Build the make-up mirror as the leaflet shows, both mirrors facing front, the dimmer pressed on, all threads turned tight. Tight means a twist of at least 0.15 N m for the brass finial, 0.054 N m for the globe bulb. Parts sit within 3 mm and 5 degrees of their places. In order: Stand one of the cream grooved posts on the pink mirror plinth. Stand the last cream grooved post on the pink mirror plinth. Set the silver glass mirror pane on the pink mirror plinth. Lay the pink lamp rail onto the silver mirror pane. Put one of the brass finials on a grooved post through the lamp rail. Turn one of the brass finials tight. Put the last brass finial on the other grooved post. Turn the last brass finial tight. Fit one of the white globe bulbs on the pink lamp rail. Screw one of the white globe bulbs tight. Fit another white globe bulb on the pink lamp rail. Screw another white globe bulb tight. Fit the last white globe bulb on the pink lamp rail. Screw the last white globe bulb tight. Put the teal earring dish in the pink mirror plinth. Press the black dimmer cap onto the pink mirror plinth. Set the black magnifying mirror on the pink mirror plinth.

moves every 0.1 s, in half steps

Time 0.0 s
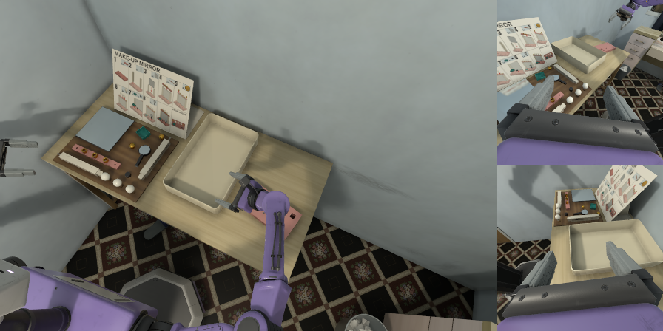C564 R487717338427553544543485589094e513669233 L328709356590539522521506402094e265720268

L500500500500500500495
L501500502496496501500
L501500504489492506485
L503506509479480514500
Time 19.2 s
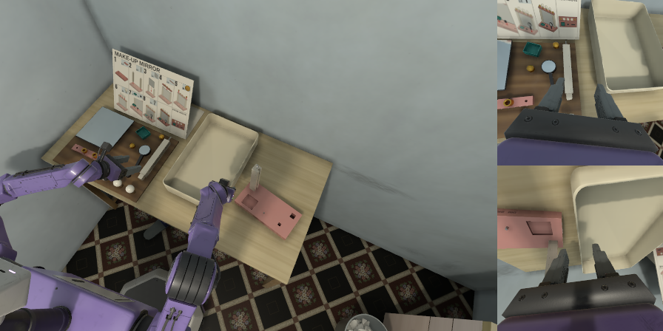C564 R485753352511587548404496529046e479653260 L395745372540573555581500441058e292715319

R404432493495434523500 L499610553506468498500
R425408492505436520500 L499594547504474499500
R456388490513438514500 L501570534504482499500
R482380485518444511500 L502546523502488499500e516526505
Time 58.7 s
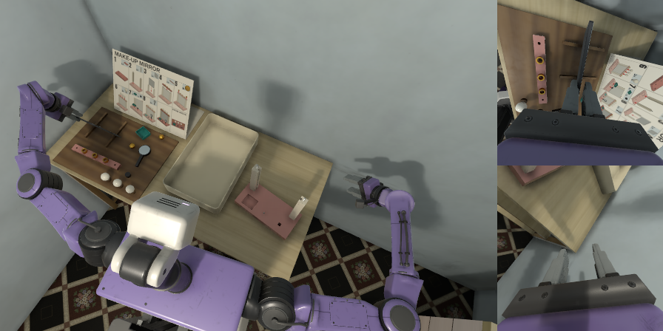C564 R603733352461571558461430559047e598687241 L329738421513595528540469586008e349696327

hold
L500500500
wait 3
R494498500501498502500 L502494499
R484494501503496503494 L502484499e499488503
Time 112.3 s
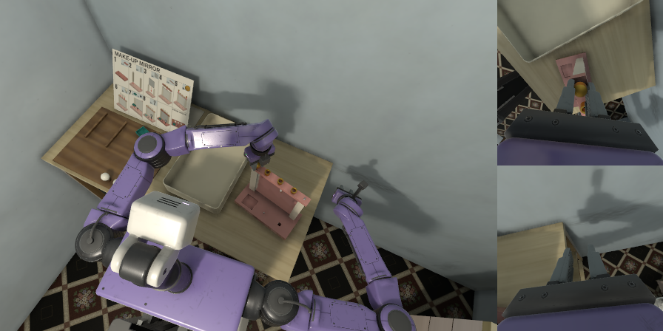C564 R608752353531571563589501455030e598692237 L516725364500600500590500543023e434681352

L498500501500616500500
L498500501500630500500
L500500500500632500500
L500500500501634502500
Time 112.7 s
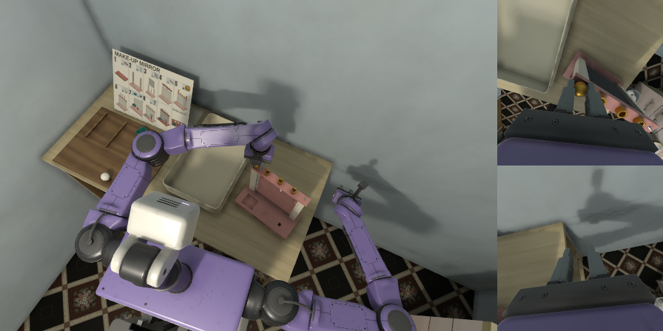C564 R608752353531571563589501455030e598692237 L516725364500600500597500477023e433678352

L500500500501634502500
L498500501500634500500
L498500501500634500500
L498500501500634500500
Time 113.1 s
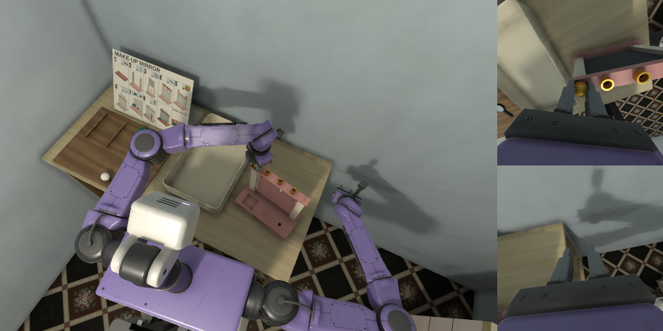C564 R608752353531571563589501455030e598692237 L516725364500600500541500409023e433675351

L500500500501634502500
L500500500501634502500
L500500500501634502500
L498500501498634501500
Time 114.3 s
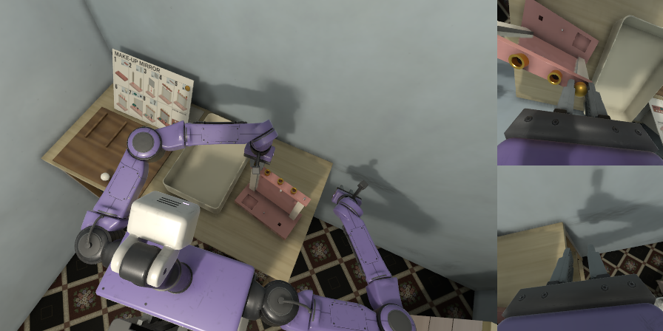C564 R608752353531571563589501455030e598692237 L516725364500600500409500541023e433669349

L498500501501596502500e503472489
L498500501500560500500
hold
hold
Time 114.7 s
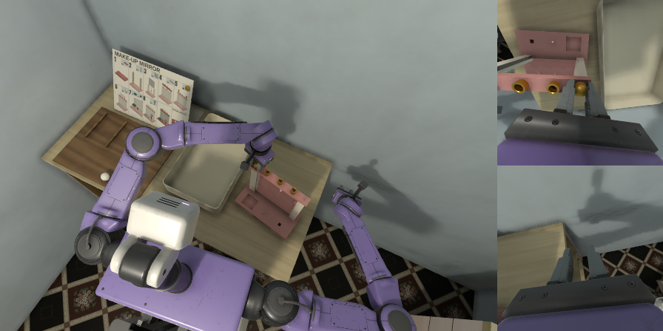C564 R608752353531571563589501455030e598692237 L516725363500600500429500570023e434665348

hold
L499500503500500500510
hold
L500500500500498500500
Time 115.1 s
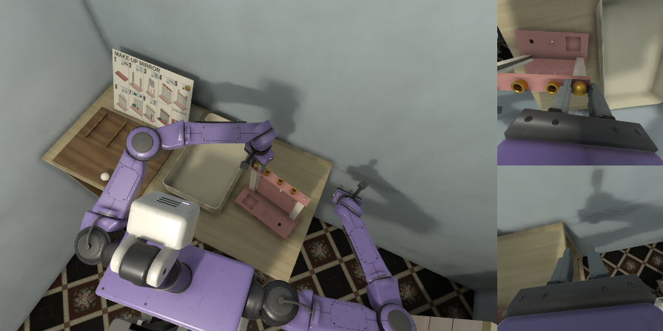C564 R608752353531571563589501455030e598692237 L516725364500600500429500570033e434665348

L499500498501464502500
L501500497500420500500
L500498500502384499500
L500498500502370499500
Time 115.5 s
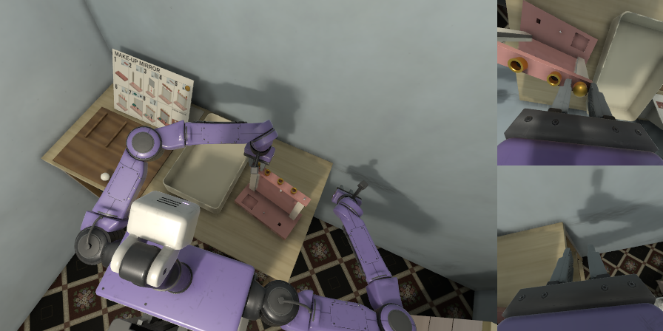C564 R608752353531571563589501455030e598692237 L516725364500600500404500530033e434666348

L498500501500368500500
L500500500500366500500
L500500500500366500500
L500500500502366499500
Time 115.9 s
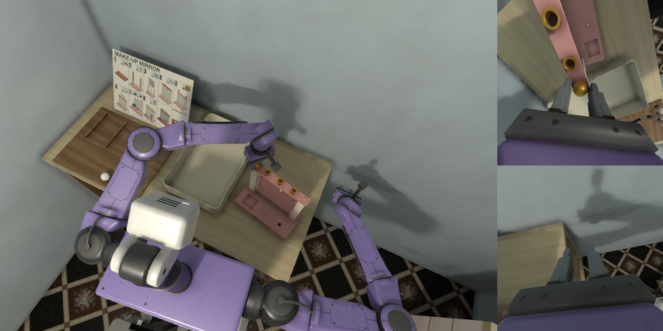C564 R608752353531571563589501455030e598692237 L516725364499600500413499451033e434666348

L499500498502368499500
L499500498501368497500
L500500500501368497500
L498500501500366500500
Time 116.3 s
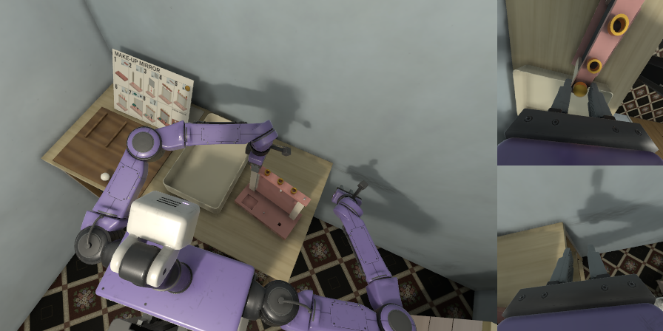C564 R608752353531571563589501455030e598692237 L516725363500600501466501406033e433668349

L498500501500366500500
L500500500500366500500
L500500500502366499500
L500500500502368499500e500502500
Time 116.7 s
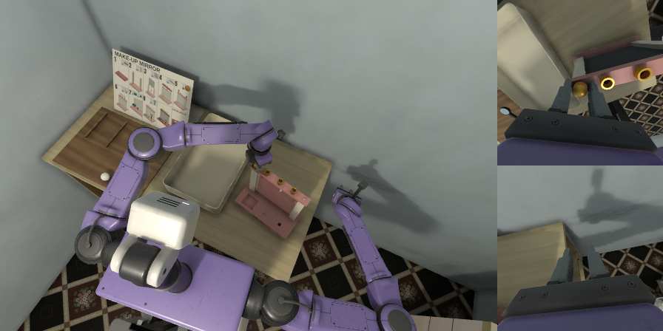C564 R608752353531571563589501455030e598692237 L516725364500600500554500416033e434669349

L500500500502368499500
L500500500502368499500
L500500500500366500500
L500500500499366498500
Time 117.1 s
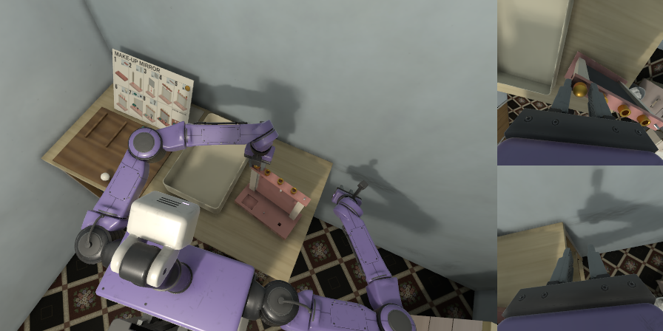C564 R608752353531571563589501455030e598692237 L516725364500600500598501480033e434670350

L500500500499366498500
L498500501502370499500
L497500499500404500500
L499498498500448500500
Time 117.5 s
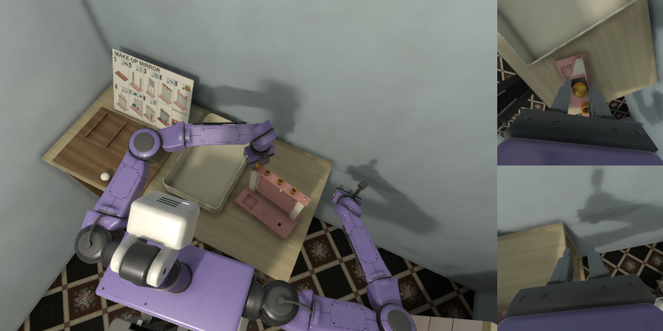C564 R608752353531571563589501455030e598692237 L516725364500600501589500545033e433672350

L499500498
L500500500500496500485
hold
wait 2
L500500500500504500494
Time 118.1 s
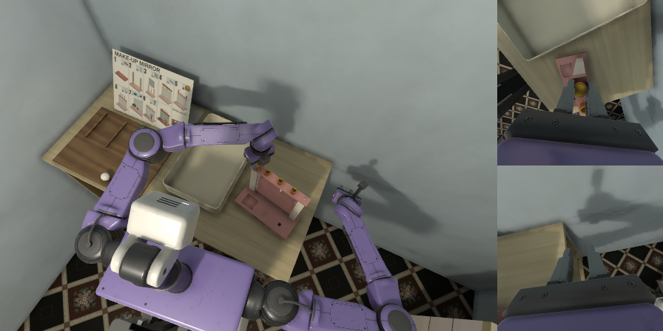C564 R608752353531571563589501455030e598692237 L516725364500600500585500552024e433672350

L500500500500538500500
L500500500500582500500
L500500500500616500500
L500500500500630500500
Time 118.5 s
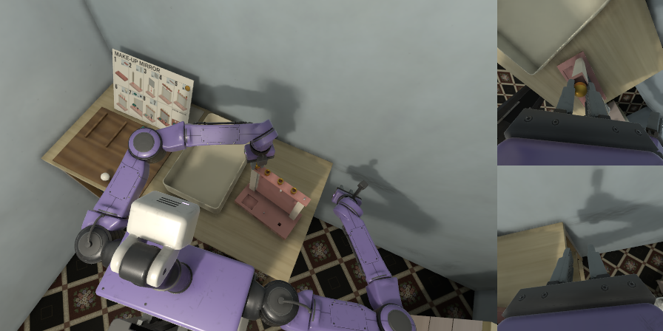C564 R608752353531571563589501455030e598692237 L516725364500600500599500516024e433671350

L500500500501634502500
L498500501501634502500
L498500501501634502500
L498500501501634502500
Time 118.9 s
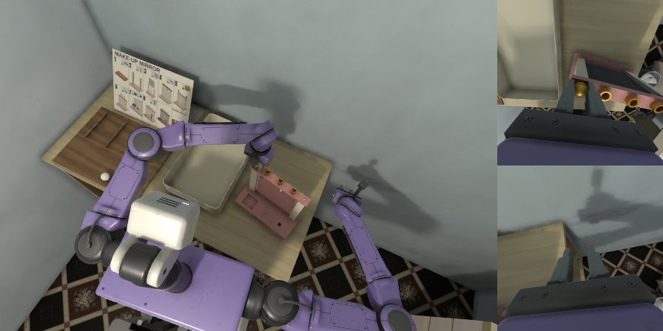C564 R608752353531571563589501455030e598692237 L516725364500600500579500439024e433669349

L498500501501634502500
L498500501501634502500
L498500501501634502500
L498500501501634502500
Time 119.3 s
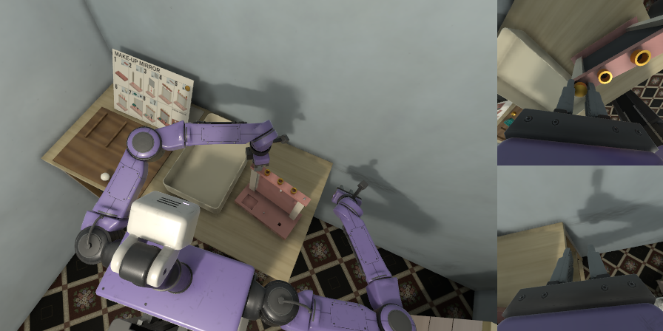C564 R608752353531571563589501455030e598692237 L516725363500600500510500400024e433667349

L498500501500634500500
L498500501500634500500
L500500500500634500500
L500500500501634502500
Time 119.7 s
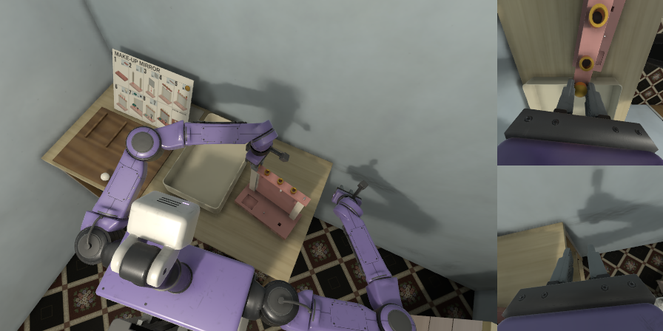C564 R608752353531571563589501455030e598692237 L516725364500600500434500425024e433666348

L500500500501634502500
L498500501499634503500
L498500501499634503500
L498500501499634503500
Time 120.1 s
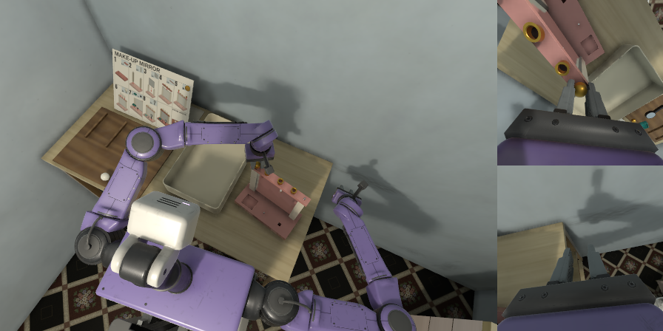C564 R608752353531571563589501455030e598692237 L516725363500600501401500486024e434665348

L498500501499634503500
L497500499501630502500
L497502499503596501500e500486494
hold
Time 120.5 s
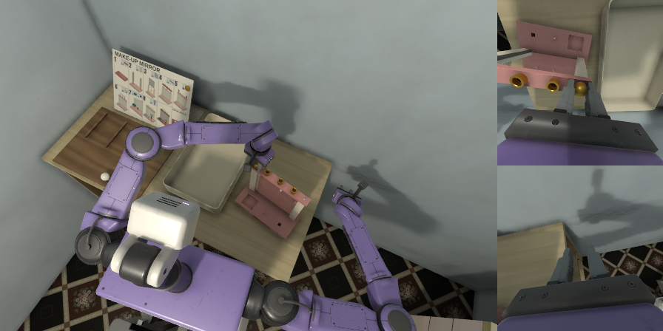C564 R608752353531571563589501455030e598692237 L516725363500600500425500566024e433664347

L498502501500516500500
hold
hold
hold
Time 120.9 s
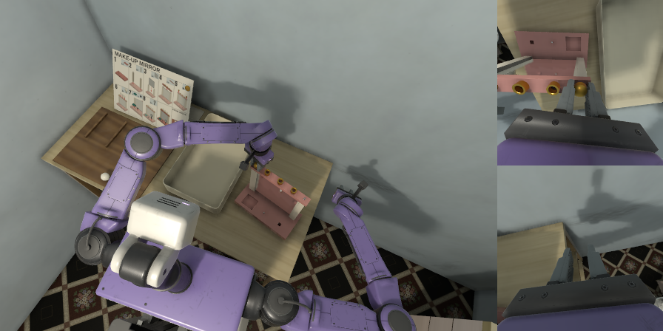C564 R608752353531571563589501455030e598692237 L516725363501600500430500571024e433663347

L499502498501500502510
hold
L500500500
hold
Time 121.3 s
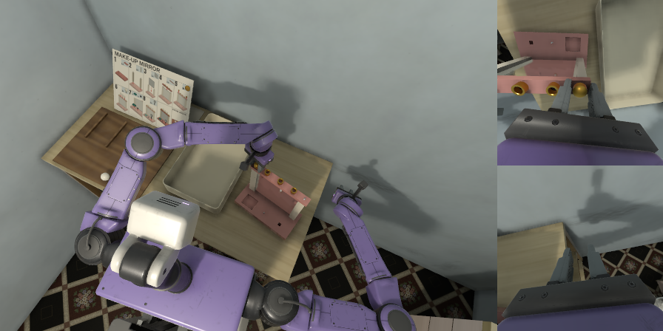C564 R608752353531571563589501455030e598692237 L516725363500600500430500571034e434663347

L500498500500496500500
L500498500500464500500
L501500502500422500500
L501500502500386500500
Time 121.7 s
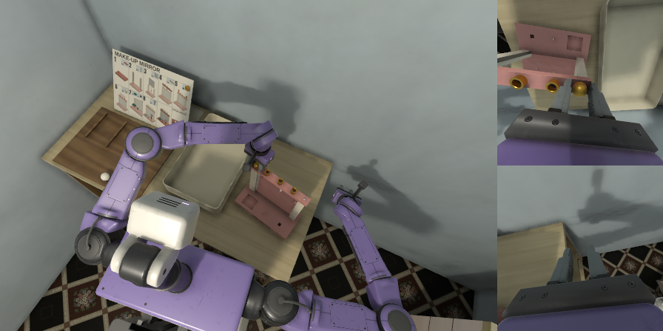C564 R608752353531571563589501455030e598692237 L516725363500600500418500557034e434663347

L500500500500370500500
L500498500502366499500
L498500501502366499500
L498500501502368499500
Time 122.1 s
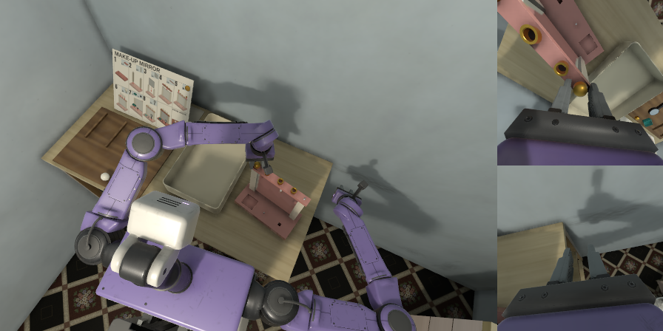C564 R608752353531571563589501455030e598692237 L516725364499600501402499481034e434664347

L498500501499368498500
L500500500499366498500
L500500500501366497500
L500500500502366499500
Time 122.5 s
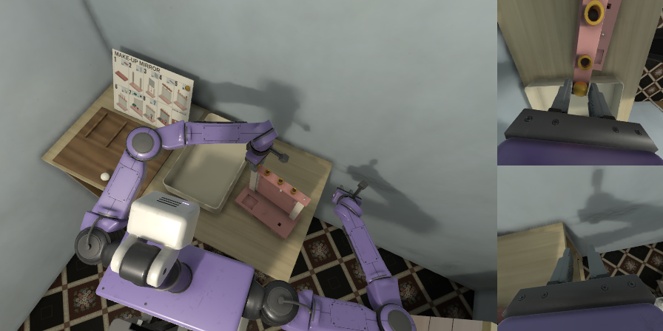C564 R608752353531571563589501455030e598692237 L516725364500600500438500422034e434665347

L500500500502368499500
L500500500500366500500
L499500498500366500500
L500500500500366500500
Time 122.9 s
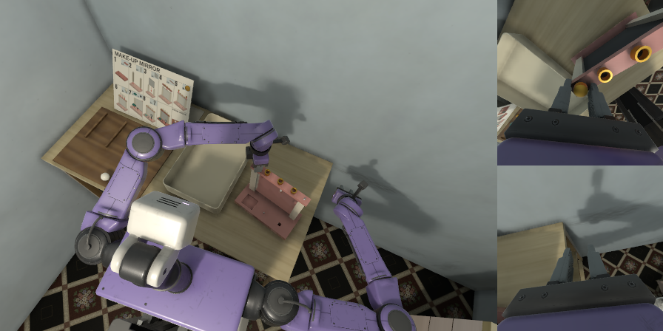C564 R608752353531571563589501455030e598692237 L516725364500600500524500403034e434665348

L500498500502368499500e500500500
L500498500502368499500
L499498498502366499500
L499500498500366500500
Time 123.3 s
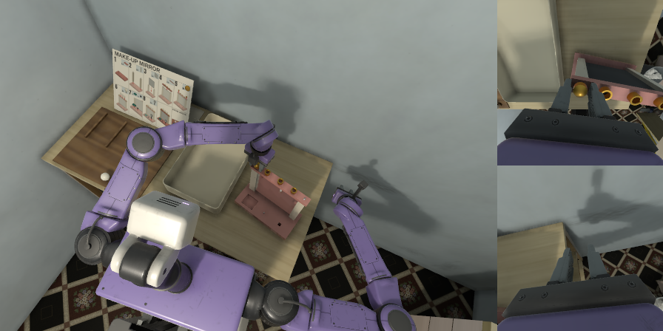C564 R608752353531571563589501455030e598692237 L516725364500600500581501442034e434666348

L498500501500366500500
L498500501500368500500
L498500501502370499500
L500500500502404499500
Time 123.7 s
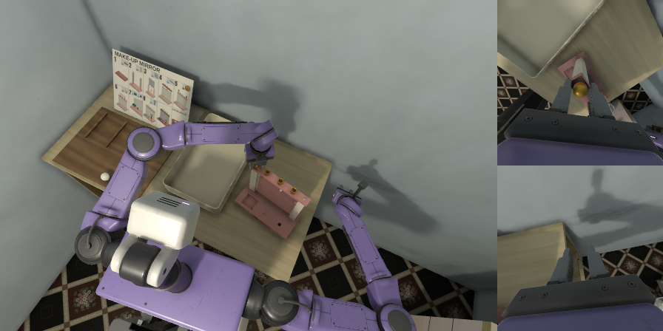C564 R608752353531571563589501455030e598692237 L516725364499600500596500528034e434667348

L500500500500446500500
hold
L500500500500496500485
hold
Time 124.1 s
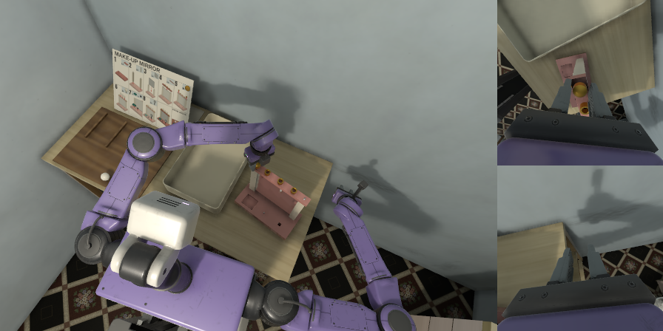C564 R608752353531571563589501455030e598692237 L516725364499600500586501551024e434667349

hold
hold
L500500500500504500493
L500500500500534500504
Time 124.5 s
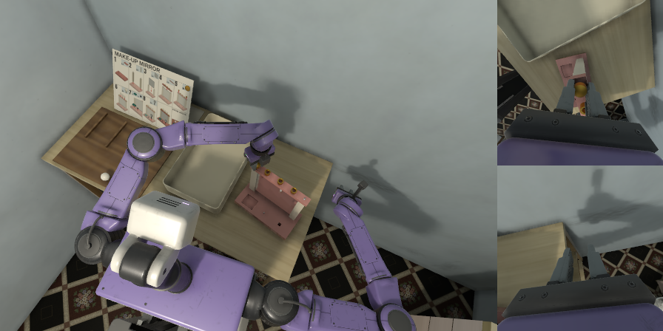C564 R608752353531571563589501455030e598692237 L516725364499600500587500549024e434667349

L500500500500576500500
L500500500500608500500
L500500500500620500500
L500500500500622500500
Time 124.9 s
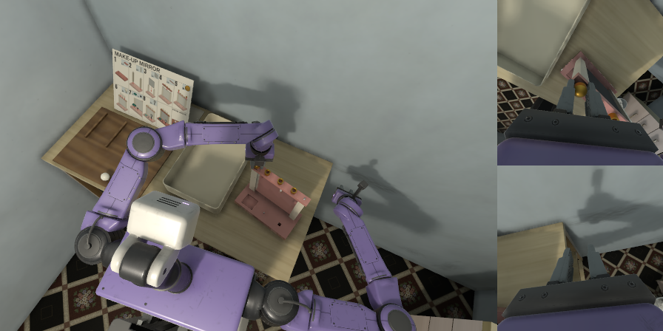C564 R608752353531571563589501455030e598692237 L516725364500600500599500489024e434666348

L498500501500624500500
L498500501498624501500
L498500501498624501500
L498500501499624503500
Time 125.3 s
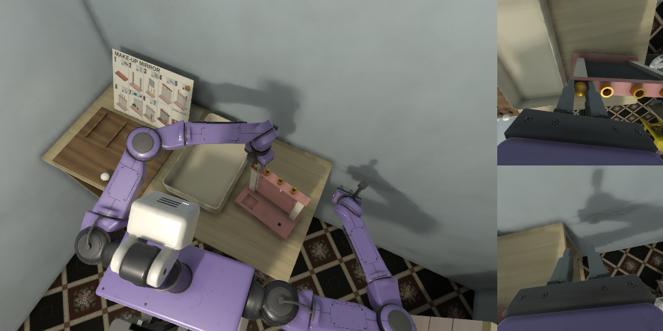C564 R608752353531571563589501455030e598692237 L516725364500600500565500424024e434666348

L499500498500624500500
L499500498500624500500
L500500500500622500500
L498500501500622500500
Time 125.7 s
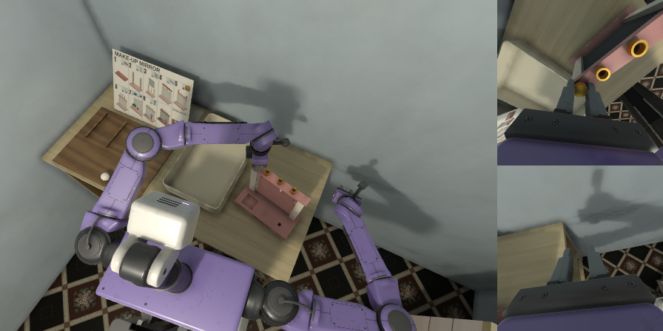C564 R608752353531571563589501455030e598692237 L516725363500600500505500400024e434665348

L498500501500624500500
L498500501500624500500
L498500501501624502500
L500500500501624502500
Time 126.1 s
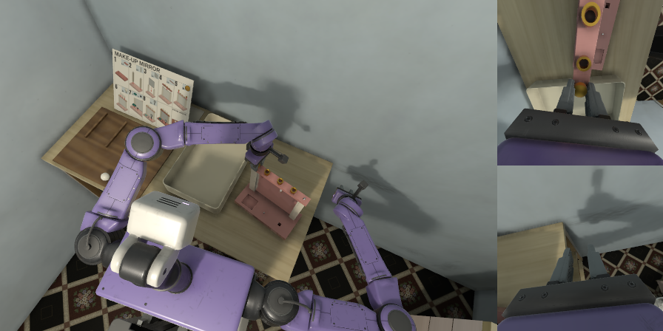C564 R608752353531571563589501455030e598692237 L516725364500600500429501430024e434664348

L500500500501622502500
L500500500499610503500
L498500501498594501500
L498500501498582501500
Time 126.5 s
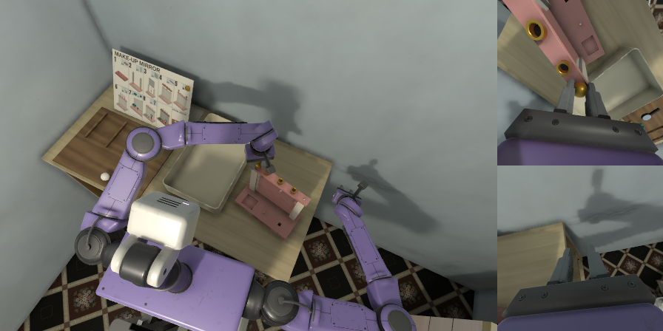C564 R608752353531571563589501455030e598692237 L516725364500600500401500487024e434664347

L498500501500576500500
L498500501501570502500
L500500500501566502500
L500500500501556502500
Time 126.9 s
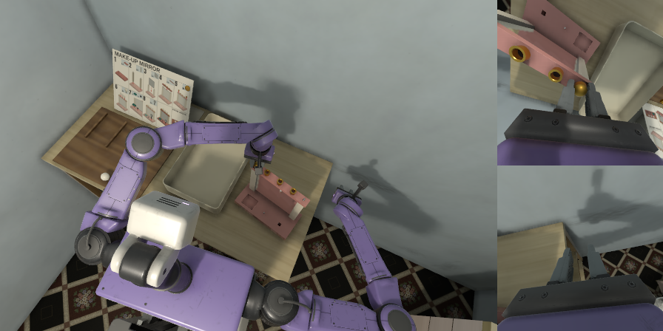C564 R608752353531571563589501455030e598692237 L516725364500600500404500528024e434664347

L500500500500546500500
L498500501500530500500
hold
hold
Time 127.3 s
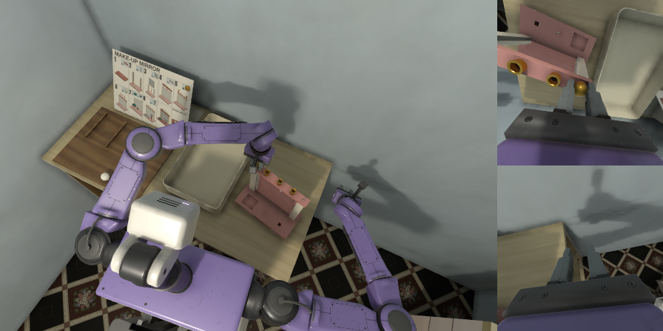C564 R608752353531571563589501455030e598692237 L516725364500600500410500544024e434664347

hold
hold
hold
L497500499
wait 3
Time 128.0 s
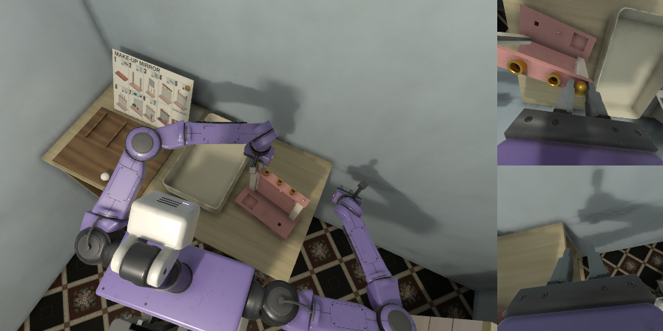C564 R608752353531571563589501455030e598692237 L516725364500600501410500544024e434663347

L498500501500524500500
L498500501500546500500
L498500501500556500500
L497500499501546502500
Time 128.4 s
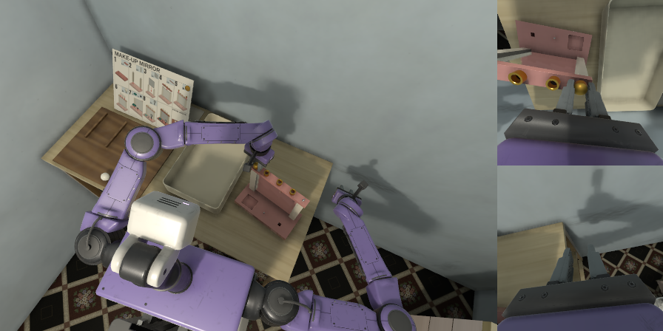C564 R608752353531571563589501455030e598692237 L516725364500600500421500561024e434663347

L498500501501526502500
hold
L498500501
L498500501500502500500
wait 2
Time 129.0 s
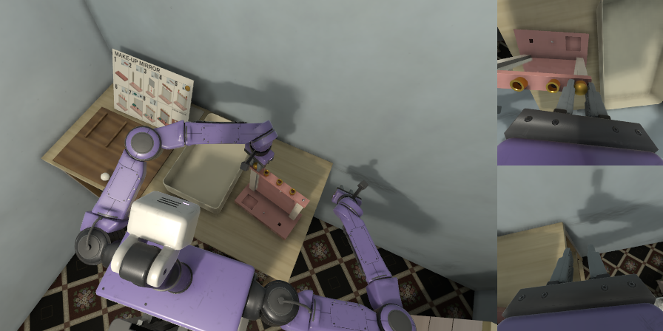C564 R608752353531571563589501455030e598692237 L516725364500600501428500570024e434663347

L498500501500502500511
hold
hold
hold
